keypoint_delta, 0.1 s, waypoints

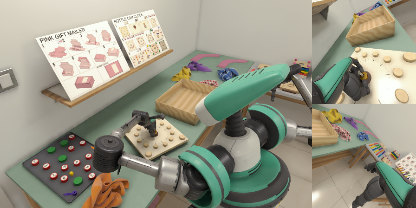R 661 617 1051, -2 100 0, 16 1 99, 96, tips 15 -12 123, 21 106 124, 4 106 125, -13 107 122, -28 104 102. L -5 782 894, 20 98 -4, -13 -2 -99, 11, tips 17 -29 106, 18 -66 108, 6 -44 64, -10 -41 57, -22 -41 51. Base. Camera 824, 0 55 84, 100 -1 0

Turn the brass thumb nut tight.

R500500500t500500500 L507498512485501495501500465t501494498i501510496m500500499r500499499l500500500 B500500500
